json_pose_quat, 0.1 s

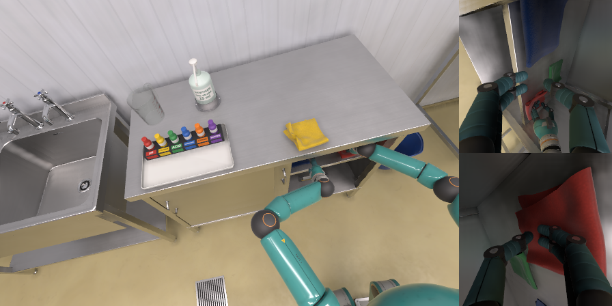R 831 -193 569, 63 -15 -76, -74 19 -65, 6, tips 0 -12 146, 12 11 147, -12 11 147. L 705 58 650, 72 -16 -68, 68 -4 73, 25, tips 0 22 146, 12 -20 147, -12 -21 147. Base. Camera 260 365 1665, 53 6 -85, -17 -97 -18
{"right": {"position": [0.831, -0.193, 0.569], "rotation": [0.215, -0.578, 0.740, -0.269], "gripper": 0.006, "thumb": [0.000, -0.012, 0.146], "index": [0.012, 0.011, 0.147], "middle": [-0.012, 0.011, 0.147]}, "left": {"position": [0.705, 0.058, 0.650], "rotation": [0.327, 0.682, 0.611, 0.233], "gripper": 0.025, "thumb": [0.000, 0.022, 0.146], "index": [0.012, -0.020, 0.147], "middle": [-0.012, -0.021, 0.147]}, "base": [0.000, 0.000, 0.000]}

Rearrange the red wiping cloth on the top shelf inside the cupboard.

{"right": {"position": [0.836, -0.204, 0.567], "rotation": [0.216, -0.578, 0.739, -0.270], "gripper": 0.008, "index": [0.012, 0.013, 0.147], "middle": [-0.012, 0.012, 0.147]}}
